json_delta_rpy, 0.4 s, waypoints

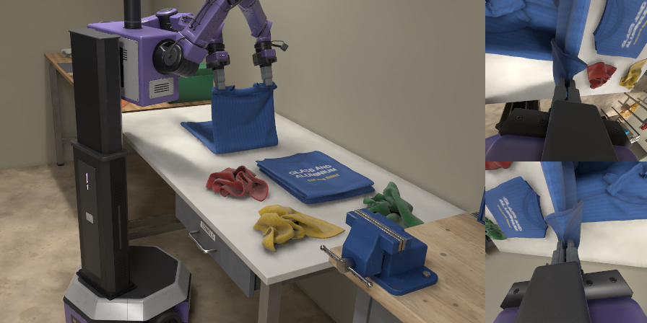R 455 -307 1050, -10 -32 -94, 27 90 -34, 7. L 258 -246 1052, -10 -32 -94, -27 -90 34, 7. Base. Camera -1130 -1656 1546, 68 63 -37, 69 -72 5

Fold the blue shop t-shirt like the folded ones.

{"right": {"position": {"x": -5.9, "y": -8.2, "z": 0.4}, "rotation": {"roll": 0.0, "pitch": 0.0, "yaw": -1.1}, "grip": 0.04}, "left": {"position": {"x": -4.6, "y": -4.9, "z": 0.3}, "rotation": {"roll": 0.0, "pitch": 0.0, "yaw": -1.1}}, "base": {"forward": 0.0, "left": 0.0, "turn_left": 0.2}}
